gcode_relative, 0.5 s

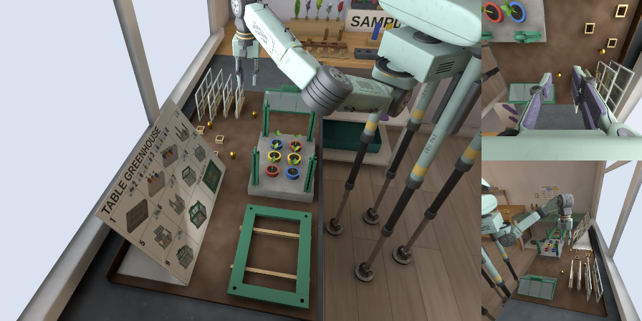R 621 -238 235, -2 -5 -100, 86 -50 0, 36. Base. Camera 939 649 750, -22 -69 -69, -95 33 -2

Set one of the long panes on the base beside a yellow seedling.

G91 G1 X42.4 Y-108.7 Z-30.3 A-3.2 B2.5 C-0.2 S35.6
